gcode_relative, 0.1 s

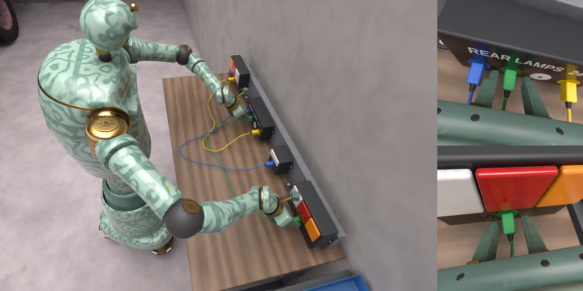R 636 -466 59, 69 -18 -70, 1 -96 26, 36. L 641 86 61, 68 -1 -74, -1 -100 0, 36. Base. Camera 242 -744 886, 19 62 -76, 97 -23 6

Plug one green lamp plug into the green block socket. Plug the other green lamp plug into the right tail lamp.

T1 G91 G1 X-6.8 Y1.5 Z6.7
T2 G91 G1 X-8.0 Y-0.3 Z6.6
